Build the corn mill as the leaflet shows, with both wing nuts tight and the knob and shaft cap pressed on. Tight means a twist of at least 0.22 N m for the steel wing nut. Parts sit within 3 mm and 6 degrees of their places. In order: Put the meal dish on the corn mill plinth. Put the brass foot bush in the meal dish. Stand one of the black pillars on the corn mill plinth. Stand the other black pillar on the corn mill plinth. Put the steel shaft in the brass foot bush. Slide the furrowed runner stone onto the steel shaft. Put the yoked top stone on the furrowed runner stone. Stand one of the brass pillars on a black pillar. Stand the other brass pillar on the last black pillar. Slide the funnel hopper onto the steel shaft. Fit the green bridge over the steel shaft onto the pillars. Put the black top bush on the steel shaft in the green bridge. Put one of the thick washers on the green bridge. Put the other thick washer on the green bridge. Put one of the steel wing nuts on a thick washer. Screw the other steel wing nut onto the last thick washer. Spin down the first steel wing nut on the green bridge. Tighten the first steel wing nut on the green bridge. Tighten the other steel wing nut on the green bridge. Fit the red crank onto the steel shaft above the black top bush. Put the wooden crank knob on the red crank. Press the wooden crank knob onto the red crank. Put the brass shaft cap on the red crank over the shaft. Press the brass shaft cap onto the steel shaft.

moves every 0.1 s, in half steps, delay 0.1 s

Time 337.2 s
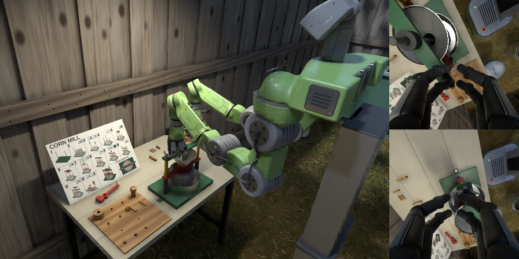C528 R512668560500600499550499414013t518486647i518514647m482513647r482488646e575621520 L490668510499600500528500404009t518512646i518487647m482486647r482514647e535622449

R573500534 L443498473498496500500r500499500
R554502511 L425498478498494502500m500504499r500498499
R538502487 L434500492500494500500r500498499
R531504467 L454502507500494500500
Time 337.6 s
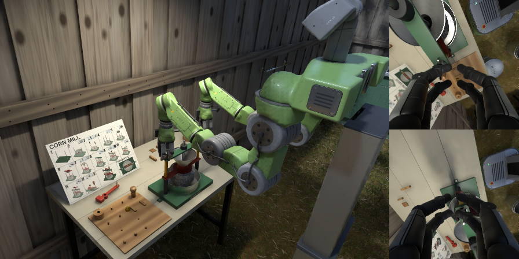C528 R525667566499600500550501414009t518488647i518512646m482508645r482488646e583624520 L478668505500600500531500405009t518512646i518488647m482488646r482514647e530621449

R529504455m500506503e527504471 L471498527500494502500m500499500r500499500
R521502450m500508503 L477500543500494502500i500494502m500499500
R503500454m500508503 L489500546500496502500i500492503
R483502462m500504501 L505502542502496502500i500492503
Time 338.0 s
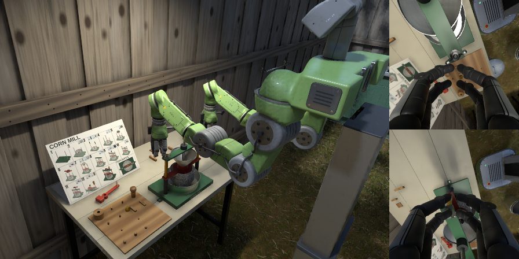C528 R529668557500600501550501414009t518488647i518512647m482513647r482488646e590626514 L471668511500600499535499406005t518512646i518491645m482488646r482513647e523617455

R453500459m500499500r500501500 L531500537502494502500i500494502
R433500454 L553498533i500499500
R433502460 L567500526502496500500i500502499
R452498489t500499500m500499499 L566502514500494500500
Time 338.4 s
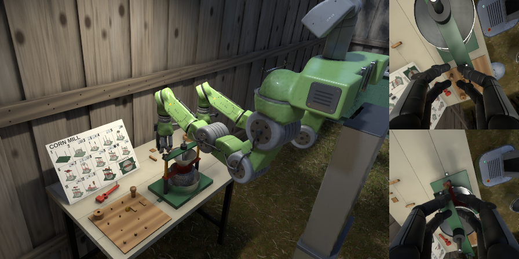C528 R519668549501600500550500414008t518488647i518512647m482513647r482488647e585625512 L478668520499600500538500407010t518511646i518485647m482487646r482513647e525616459

R464496515 L554500499500494500500
R473496531 L538498487500496500500
R485498524t500496501 L526502491
R498500512 L512504496500498498500r500508503
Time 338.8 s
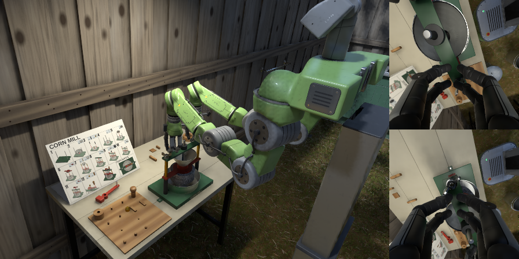C528 R511668552501600500550499414006t518490646i518512647m482513646r482488647e577623515 L487667519498600500541501409009t518512646i518487647m482487646r482506644e531617456

Rt500496501 L506504498r500509503
Lr500511504
Rt500497502 Lr500511504
Lr500511504
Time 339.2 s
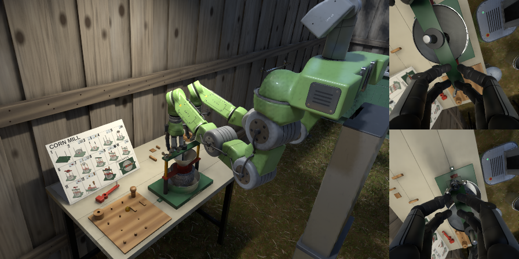C528 R511668553500600500550500414009t518488646i518512647m482513646r482488647e577622516 L488668520499600500541501409009t518512646i518487647m482487646r482509645e532617456

Lr500510503
Lr500508503
R500498506 L506500486
R495498522 L515500464500498500500
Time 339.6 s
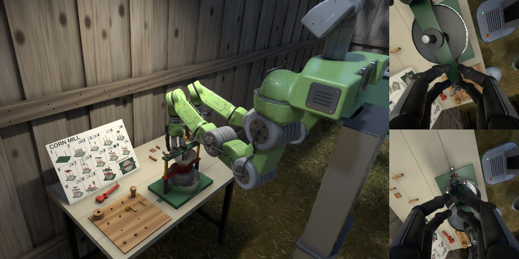C528 R511668553500600500550500414010t518486648i518512647m482513646r482488647e577622516 L488668519499600500541500409009t518512646i518487647m482487646r482516648e532617456

R499498534t500500499 L515500450500496500500r500502500
R513498536t500501499 L505498456500494500500
R537498535 L483498462500494498500r500495498
R563500543t500501500 L451498459498494500500r500494498
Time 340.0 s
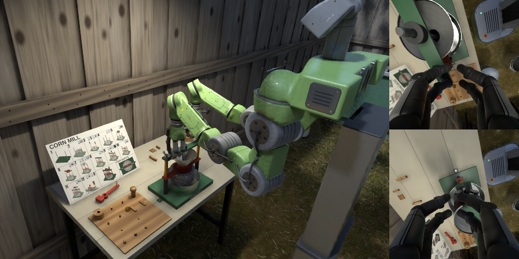C528 R512668560500600500551499414012t518486647i518514647m482513646r482488647e575621519 L490668511499600501544501410009t518512646i518487647m482485647r482518648e535620449

R575500540i500497499 L435498461498494500500m500503499
R560504517 L439500473498494500500m500503500
R542500491 L452498493500496500500m500501500
R537502465 L462498511500496502500
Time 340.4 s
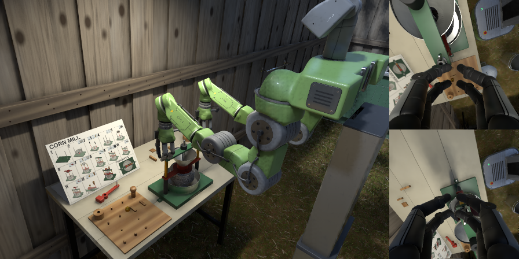C528 R524668566499600500550500414009t518487647i518512646m482509645r482488647e583623520 L478668505500600500548500412009t518512646i518488646m482488646r482513647e530619448

R533502453m500505503 L469498525500494502500
R519502452498498498500m500507503 L475502539500494500500i500494503
R501502456m500506503 L485502544500494502500i500492503
R481500460m500502501 L503500542502494502500i500492503
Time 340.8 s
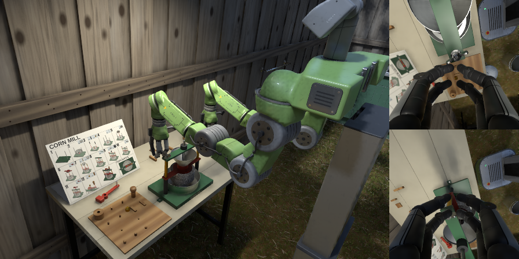C528 R529668557500600500551500414009t518487647i518512646m482513647r482488647e589626515 L471668510500600499551499414006t518512646i518491646m482488646r482513647e524616454

R461500459m500500499 L527498539502496502500
R441500455m500498499 L559498545502496502500i500499500
R433500458 L573500540502494500500i500502499
R448498485 L560502521i500503499
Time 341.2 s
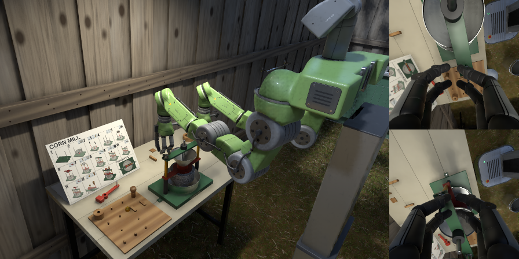C528 R520669549501600500551499414008t518488647i518512646m482513647r482488647e585626512 L479668520499600500554500416011t518512646i518485647m482488646r482513647e525614459

R464498509 L544498499500496500500
R469498533 L544500479502494500500
R477500547 L541502465500494498500r500505502
R491498544t500496501 L531504459498494498500r500509504
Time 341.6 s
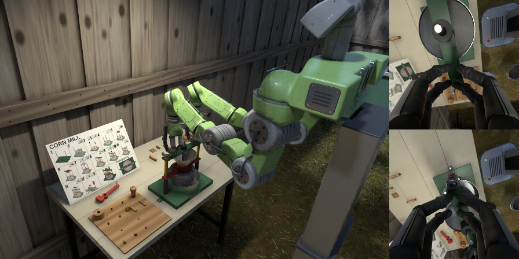C528 R511669553501600499551499414006t518490646i518512646m482512647r482488647e577623515 L487668518499600501557501418009t518512646i518487647m482488646r482504643e531615456

R509498540 L513504458r500510504
R529498537t500499500 L491500456500496500500r500507502
R547498537t500501500i500499500 L469498455500494498500r500501500
R565500539 L445498449500494498500r500498499
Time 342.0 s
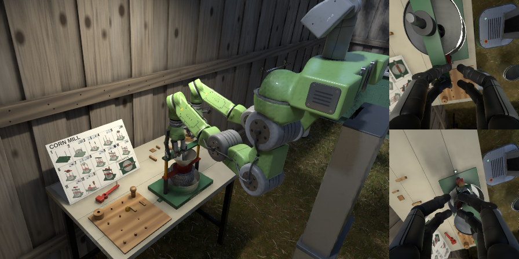C528 R513668561500600499551499414012t518486647i518515647m482512647r482488647e576621520 L488668510499600501559501419009t518512646i518487647m482485647r482515648e535617449

R567504526i500499500 L437500455498494500500
R550500505i500501500 L452500481498494500500
R538498483 L462500507
R537504461m500504501 L461500525500494502500i500497501
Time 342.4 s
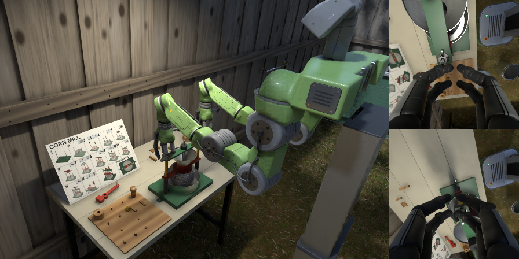C528 R525668565500600500551500414008t518488647i518512646m482508645r482488647e584624520 L477668504500600500562500422004t518512646i518492645m482488646r482513647e530617447

R529504449m500507502 L467500537500494502500i500493502
R515504452m500509503 L481500538500494502500i500492503
R491500456 L501498540i500493502
R467498459m500501501 L527498545502496502500i500497501
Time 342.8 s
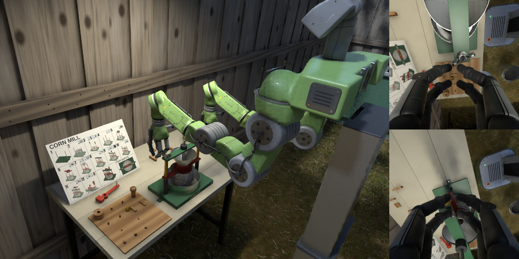C528 R529669557500600500551500414009t518488647i518512646m482513647r482487647e590627514 L471669511500600499566499424009t518512646i518487647m482488646r482513647e524613454

R449498455m500499500 L547498549502494500500i500501500
R439500457m500498499 L557500549502494500500
R447498473 L549498535
R474488489 L524488515
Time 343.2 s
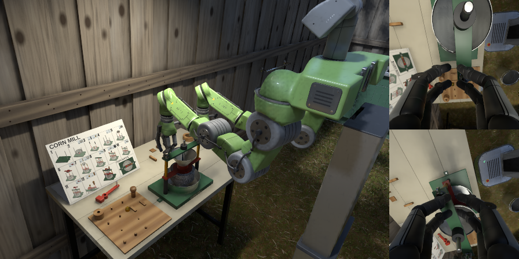C528 R518669549501600500551499414009t518488647i518513646m482513647r482488646e584626512 L480669521499600499568500427010t518512646i518487647m482488646r482513647e526612459

R494476494 L510478502
R504464498 L506464496
R506462498 L506464498
L502478498
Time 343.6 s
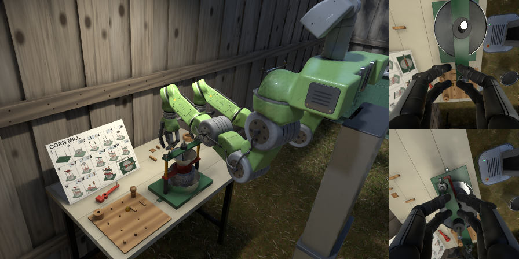C528 R516663548500600500551499414009t518488647i518513646m482513646r482488647e581623512 L482663523499600500568500427009t518512646i518487647m482488646r482512646e528609460

hold
hold
R500498500
hold
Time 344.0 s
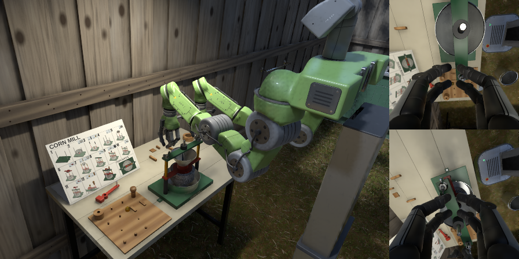C528 R516662548500600499551499414009t518488647i518513646m482513646r482488647e581622512 L482662523500600500568500427009t518512646i518487647m482488646r482512646e527608460

hold
hold
R504496498
hold
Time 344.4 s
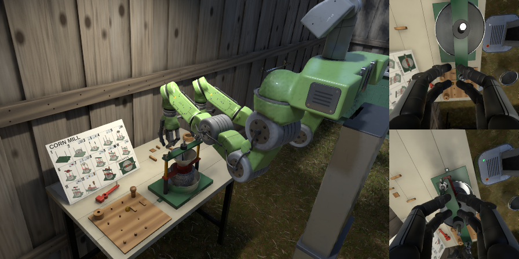C528 R516662548500600499551499414009t518488647i518513646m482513646r482488647e581622512 L482662522499600500568500427009t518512646i518487647m482488646r482512646e527608460

hold
hold
R510496520t500498500i500502500m500502500r500497500 L499494476t500503500i500498499m500497500r500503500e502510486
R517492540t500494500i500506500m500505500r500494500e500484520 L497490454t500506500i500495499m500494500r500506500e503522472
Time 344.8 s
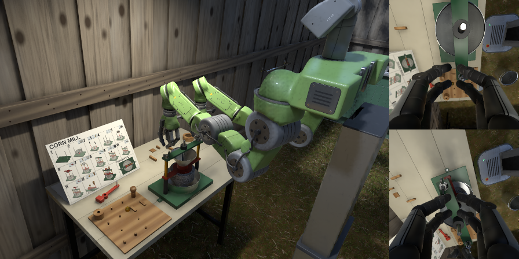C528 R517662549500600499551499414009t518488647i518513646m482513646r482488647e581621512 L482662522500600500568500427009t518512646i518487647m482488646r482512646e527608460

R519490542i500505500m500505500e502478520 L497490450i500495500e502518484
R517490532e500490512 L497492460e501506478
R508494518 L499496476
hold
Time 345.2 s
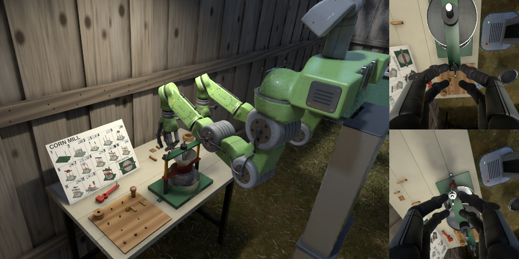C528 R520660557500600499551499414020t518482647i518517646m482517646r482483647e582618516 L481660513499600500568501427020t518518646i518483647m482483646r482518646e529611454

hold
R502500498
hold
hold
